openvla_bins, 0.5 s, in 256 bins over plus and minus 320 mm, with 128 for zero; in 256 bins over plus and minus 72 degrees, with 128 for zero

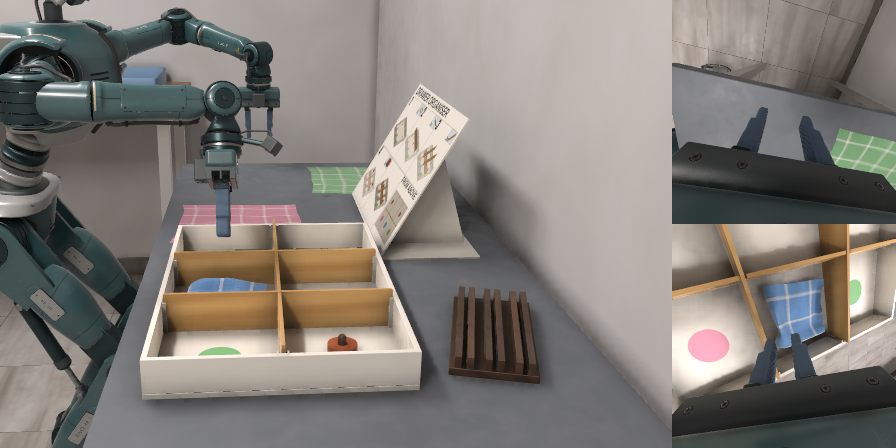R -182 8 1247, 3 99 -10, 9 -10 -99, 20. L -206 -243 2066, -2 94 33, 100 -1 10, 43. Base. Camera 1321, 2 -95 -32

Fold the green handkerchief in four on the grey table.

133 121 149 132 113 125 100 132 129 127 127 128 128 99 128 128 128
